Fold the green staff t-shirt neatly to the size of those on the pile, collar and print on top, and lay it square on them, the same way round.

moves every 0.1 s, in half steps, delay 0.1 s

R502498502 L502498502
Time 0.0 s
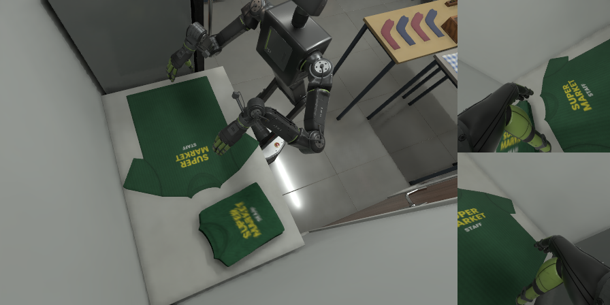C567 R466749458499600500416499445096t515488623i521606624m504606625r487607622l472604602e503760516 L519739363499600500584500555096t515512623i521394624m504394625r487393622l472396602e606724357

B500504497
B502514490
B504526480
B505538471
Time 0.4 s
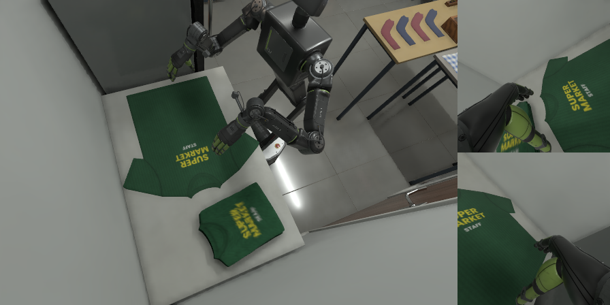C567 R467749458499600499414499449096t515488623i521606624m504606625r487607622l472604602e506760513 L516739361500600500586500551096t515512623i521394624m504394625r487393622l472396602e605724352

B506546464
B507551461
B508551461
B507548463
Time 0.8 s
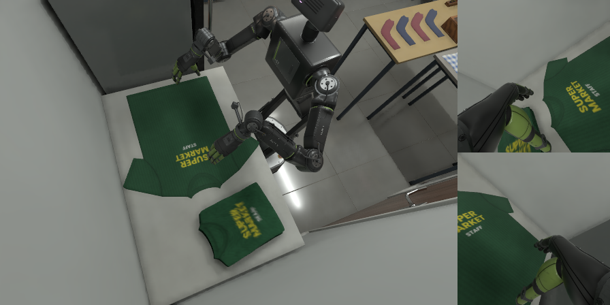C567 R474748451499600500409499458096t515488623i521606624m504606625r487607622l472604602e519760504 L513739350499600501591500542096t515512623i521394624m504394625r487393622l472396602e598724332

B506540469
B504530477
B502517486
hold
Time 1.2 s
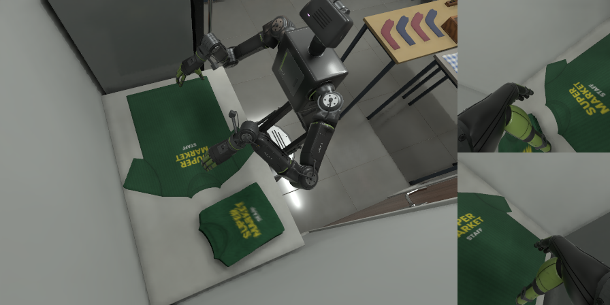C567 R478749448499600500406499465096t515488623i521606624m504606625r487607622l472604602e527760498 L509740344500600501594500535096t515512623i521394624m504394625r487393622l472396602e592724320

hold
hold
hold
hold
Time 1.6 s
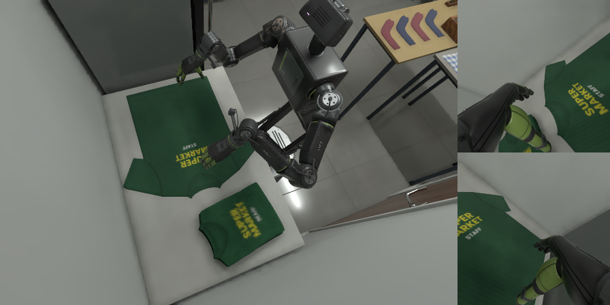C567 R477749450499600500406499465096t515488623i521606624m504606625r487607622l472604602e526760498 L508739346500600500594500535096t515512623i521394624m504394625r487393622l472396602e593724320

hold
R502498500
hold
L501496506
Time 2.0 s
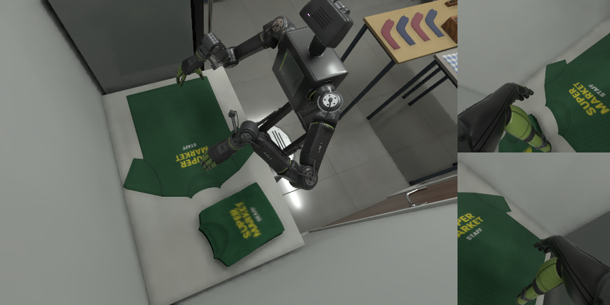C567 R478749449499600500406499465096t515488623i521606624m504606625r487607622l472604602e526760497 L509739345500600501594500535096t515512623i521394624m504394625r487393622l472396602e593724320

hold
R501502506t500509501i500491501m500491500r500491500l500493504 L504502502t500491501i500509501m500509500r500510500l500507504
R499512514t500512501i500488501m500488500r500488500l500491505 L508516503t500489501i500512501m500512500r500512500l500509505
R498520524t500513501i500488500m500488500r500488500l501491504 L511528507t500487501i500512500m500512500r500512500l501509504
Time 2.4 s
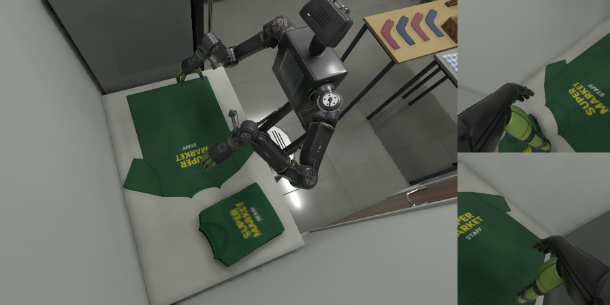C567 R477751451499600500406499465082t515498624i521595625m504596625r488596622l472597606e527761499 L509742345500600501594500535083t515502624i521405625m504404625r487404622l472403606e594725320

R497526532t500505500i500496500m500495500r500495500l501496502 L513534509t500495500i500504500m500505500r500505500l501504502
R498532538m500499500r500496500l500497501 L513540511m500501500r500504500l500503501
R496538541t500506500i500496500m500498500 L515546512t500494500i500504500m500502500l500502501
R496540543t500502500i500498500 L517550510t500498500i500502500
